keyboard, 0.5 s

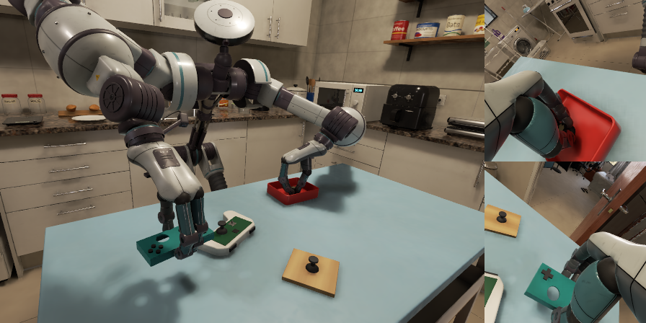R -100 282 406, -1 100 0, 66 0 -75, 51, tips 21 18 153, 29 90 154, 5 91 154. L 188 355 804, -2 100 -10, 100 2 7, 4, tips 22 -44 152, 30 -69 154, 6 -68 154. Camera 383, 2 32 95, 100 -5 0

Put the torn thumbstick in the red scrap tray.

R> x15 L> z2 thumb -1 11 3 index 0 -7 2 middle -1 -4 1
